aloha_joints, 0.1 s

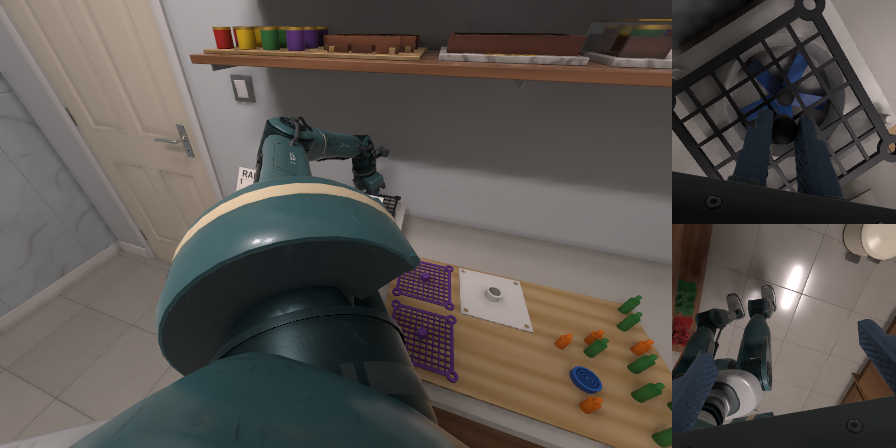R joints 10 131 22 115 -38 98 -147, 284 -304 478, 0 0 -100, 0 -100 0, 110. L joints 92 91 -116 53 -63 53 -33, 334 756 124, 34 8 -94, 24 -97 1, 18. Torso joints 485. Base. Head 77 38. Camera 49 84 586, 18 77 -62, 97 -22 0
[1.605, 1.596, -2.024, 0.928, -1.104, 0.931, -0.571, 0.17, 0.179, 2.294, 0.392, 2.005, -0.668, 1.702, -2.559, 1.00, 0.485, 0.000, 0.000, 0.000, 1.346, 0.664]

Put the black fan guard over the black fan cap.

[1.588, 1.546, -2.032, 0.877, -1.078, 0.932, -0.566, 0.00, 0.178, 2.294, 0.392, 2.004, -0.668, 1.701, -2.559, 1.00, 0.485, 0.000, 0.000, 0.000, 1.344, 0.664]
